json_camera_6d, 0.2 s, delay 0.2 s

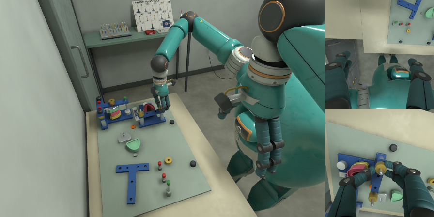R -9 -8 923, 2 75 66, 57 54 -62, 17, tips 0 -17 144, 12 18 146, -12 17 146. L 162 59 383, 2 75 66, -30 -63 72, 126, tips 0 75 145, 12 -74 147, -12 -74 147. Base. Camera 707, -2 -75 -66
{"right": {"position": [-0.009, -0.008, 0.923], "rotation": [0.822, -0.391, 0.413, 0.568, 0.536, -0.624], "gripper": 0.017, "thumb": [0.000, -0.017, 0.144], "index": [0.012, 0.018, 0.146], "middle": [-0.012, 0.017, 0.146]}, "left": {"position": [0.162, 0.059, 0.383], "rotation": [-0.954, 0.215, -0.211, -0.300, -0.627, 0.719], "gripper": 0.126, "thumb": [0.000, 0.075, 0.145], "index": [0.012, -0.074, 0.147], "middle": [-0.012, -0.074, 0.147]}, "base": [0.000, 0.000, 0.000]}

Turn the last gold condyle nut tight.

{"right": {"position": [-0.009, -0.005, 0.925], "rotation": [0.905, -0.297, 0.305, 0.425, 0.594, -0.683], "gripper": 0.001, "thumb": [0.000, 0.018, 0.123], "index": [0.012, -0.011, 0.132], "middle": [-0.012, -0.013, 0.131]}, "left": {"position": [0.162, 0.059, 0.383], "rotation": [-0.954, 0.215, -0.211, -0.300, -0.627, 0.719], "gripper": 0.126, "thumb": [0.000, 0.075, 0.145], "index": [0.012, -0.074, 0.147], "middle": [-0.012, -0.074, 0.147]}, "base": [0.000, 0.000, 0.000]}
